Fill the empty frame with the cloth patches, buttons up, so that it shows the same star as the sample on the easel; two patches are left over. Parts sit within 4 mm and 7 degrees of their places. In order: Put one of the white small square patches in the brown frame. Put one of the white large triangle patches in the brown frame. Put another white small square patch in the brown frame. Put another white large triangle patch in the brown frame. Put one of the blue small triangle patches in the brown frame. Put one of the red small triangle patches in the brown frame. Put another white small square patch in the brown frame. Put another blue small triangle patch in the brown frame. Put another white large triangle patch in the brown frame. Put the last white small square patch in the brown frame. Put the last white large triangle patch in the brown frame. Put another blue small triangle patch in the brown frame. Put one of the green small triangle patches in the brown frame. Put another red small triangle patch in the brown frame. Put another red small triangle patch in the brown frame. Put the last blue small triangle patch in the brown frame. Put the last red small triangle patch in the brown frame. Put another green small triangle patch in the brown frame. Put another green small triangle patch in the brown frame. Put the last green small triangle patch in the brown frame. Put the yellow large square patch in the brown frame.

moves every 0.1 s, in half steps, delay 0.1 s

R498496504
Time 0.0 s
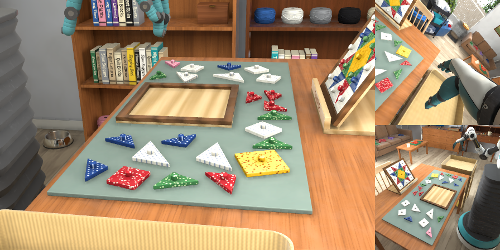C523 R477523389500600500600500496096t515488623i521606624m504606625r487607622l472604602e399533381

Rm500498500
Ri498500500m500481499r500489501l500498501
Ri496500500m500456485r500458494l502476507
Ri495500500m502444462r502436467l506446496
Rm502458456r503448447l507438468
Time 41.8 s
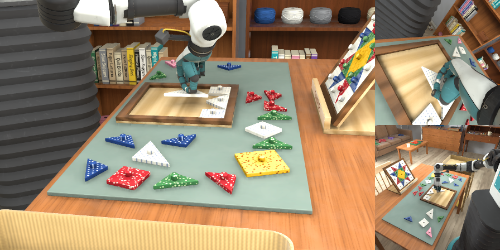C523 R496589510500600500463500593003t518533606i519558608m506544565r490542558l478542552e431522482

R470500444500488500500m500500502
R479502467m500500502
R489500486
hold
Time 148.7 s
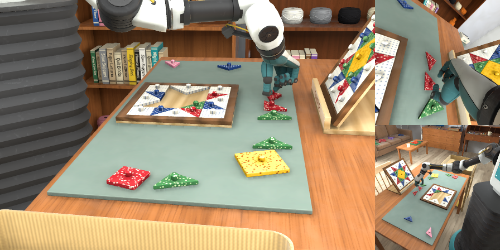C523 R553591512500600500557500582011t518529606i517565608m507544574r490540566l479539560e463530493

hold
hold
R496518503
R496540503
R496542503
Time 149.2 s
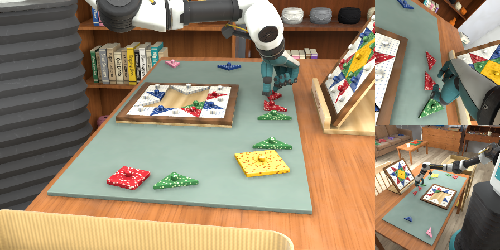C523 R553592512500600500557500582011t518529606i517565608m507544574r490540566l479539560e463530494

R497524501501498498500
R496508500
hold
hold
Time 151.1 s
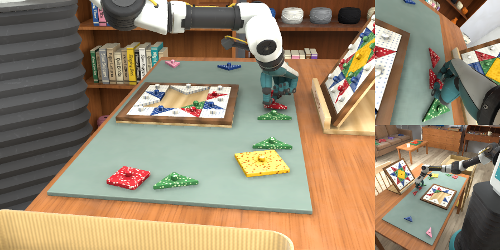C523 R553596512500600500556500583003t518534606i519558608m507544569r490540561l479539555e464530495

R471458512
R448468523m500500497r500501498l500501498
R424482536
R405494546
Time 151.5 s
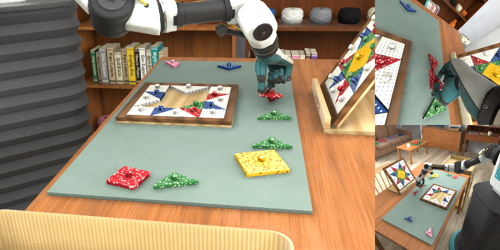C523 R546589515500600500556500583003t518534606i518558608m507544566r490541559l479540553e453533484

R393498553m500501499r499501499l500501499
R387498555
R384498556
R384496556
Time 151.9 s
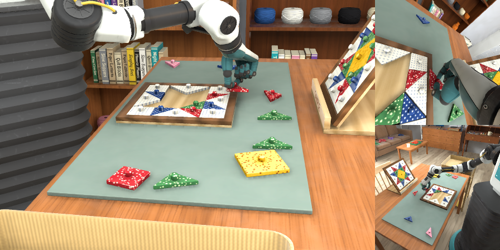C523 R527589524501600500556500583003t518534606i518558608m507545564r490542558l478541552e441535474

R384498558
R389498556
R401498551
R419500542
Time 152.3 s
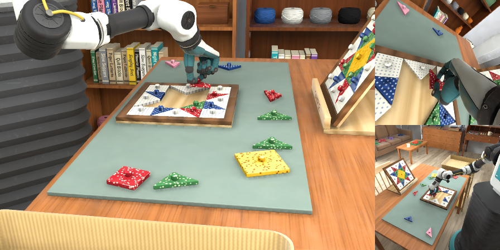C523 R503589535501600500556499583003t518534606i518558608m507545564r490542558l478542552e425538469

R440504530
R461504519
R481500511
R496498504
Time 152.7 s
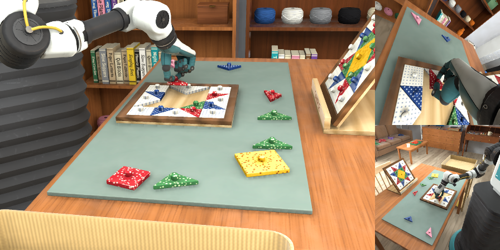C523 R489590542501600500556499583003t518534606i518558608m507545564r490542558l478542552e413545474

hold
hold
hold
R501498503
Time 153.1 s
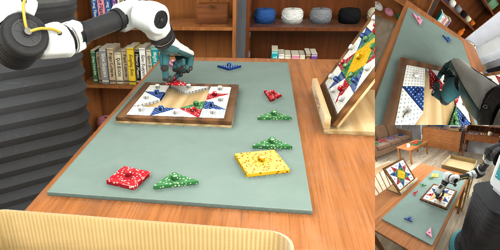C523 R489590542500600501556499583003t518534606i518558608m507545564r490542558l478542552e413545474

R502500505
hold
Rt500502499i501495497
hold
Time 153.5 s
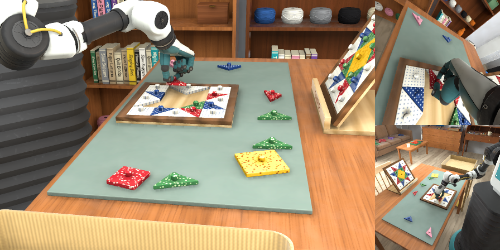C523 R490590542500600501556499583003t518534606i518558608m507545564r490542558l478542552e413545475

hold
R497514501500502500500
R497530501500504500500
R497532501
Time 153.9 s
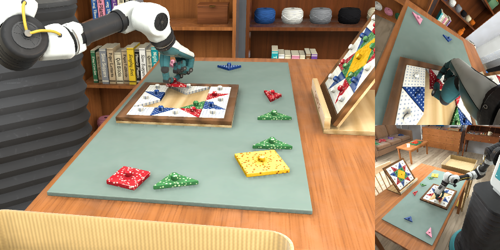C523 R489592542500600501557499582003t518534606i518558608m507545564r490542558l478542552e412546475

R499522502
R501512503498500499500
R500504504
R498500508
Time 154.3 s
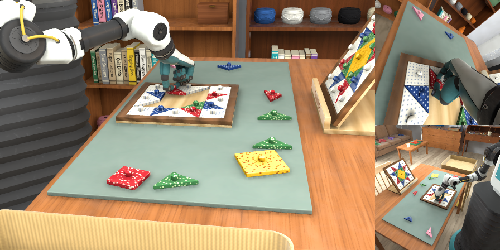C523 R489597542500600500558500582003t518534606i518558608m507545564r490542558l478542552e409548479

R496500512
R497500514
R498500513
hold
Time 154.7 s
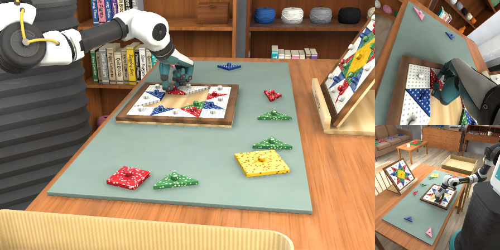C523 R489597544500600500558500582003t518534606i518558608m507545564r490542558l478542552e408550483

hold
R499498502
hold
Rt500501500i501496498
Ri500499499
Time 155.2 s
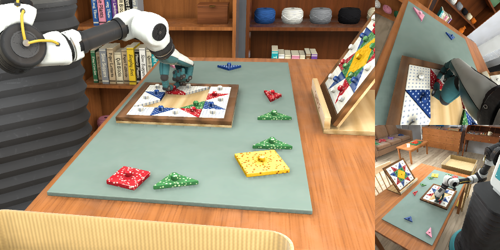C523 R489597545500600500558500582003t518534606i518558608m507545564r490542558l478542552e408551483

Rt500499500i500501500
Rt500497500i499503500
Rt500495500i499505500
Rt500494501i499507500m500499504r500500502l500499502
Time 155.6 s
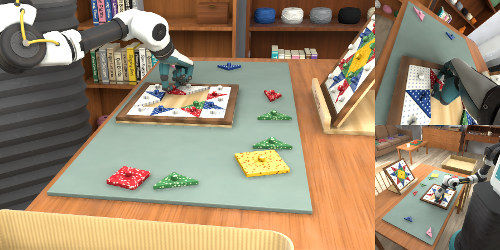C523 R489597545500600500558500582008t518531606i518561608m507545564r490542558l478542552e408551483

Rt500498500i500504500m500499507l501497503
Ri500502500m500499507r500499506l500499503
R499496502m499500506
R499486502r500500504l500500502
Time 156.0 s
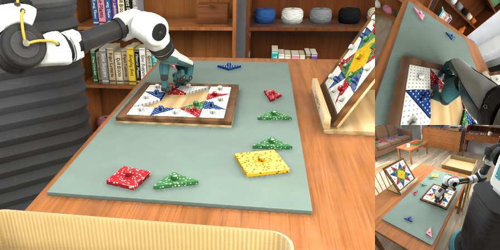C523 R489597545500600500558500582011t518528606i518566608m507543572r490541563l478540555e408551483

R500472504r500500502
R510460516m500500501r500500502
R523458534500502500500l501500502
R538470553500504500500
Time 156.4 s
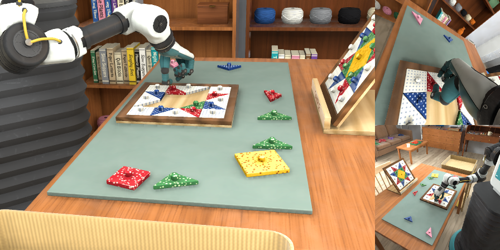C523 R490592546501600500558500582011t518529606i518566608m506544574r490541565l478539557e410550483

R549488572500506500500r500499501
R560496586500506500500l500500502
R564498595500506500500
R569496599500506500500
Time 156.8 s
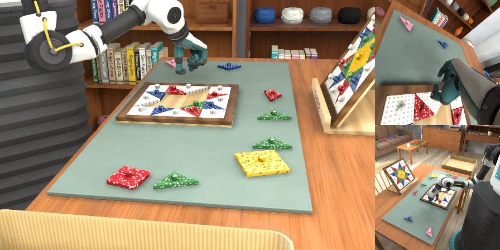C523 R503589564500600501562499579011t518529606i518566608m506543574r490540566l479539559e419559512

R568496601498508499500
R568496601498508499500
R567496599499506497500
R568496597501506498500
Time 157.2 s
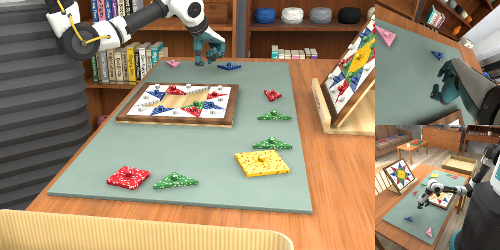C523 R517589585499600500565500576011t518529606i518566608m506543574r490540566l478539560e430555537

R567496594501508498500
R560496586499508497500
R554498579499506497500
R540504558501506498500
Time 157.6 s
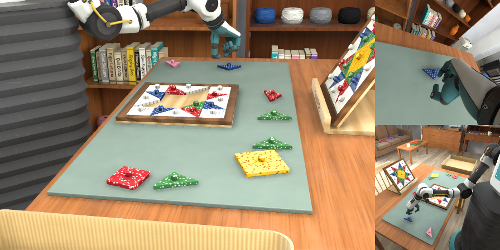C523 R530589603499600499568501573011t518529606i518566608m506543574r490540566l478539560e442544553

R529506541
R512506520
R504500506
hold
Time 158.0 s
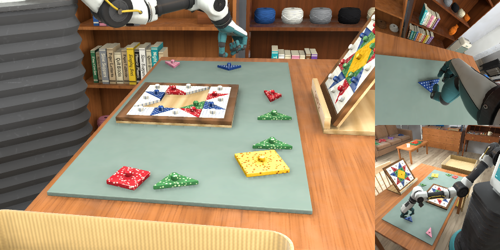C523 R534591609500600500570500572011t518529606i518566608m506543574r490540566l478539560e447540557

hold
hold
hold
R498496499
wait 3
R496520498
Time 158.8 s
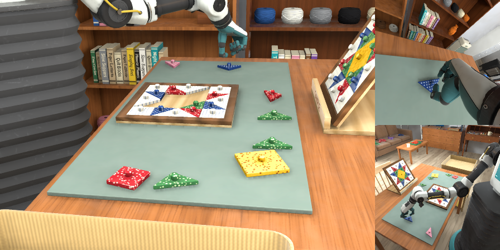C523 R534591609500600500570500572011t518529606i518566608m506543574r490540566l478539560e446540557

R496542498
R496542498
R499524502
R499508502
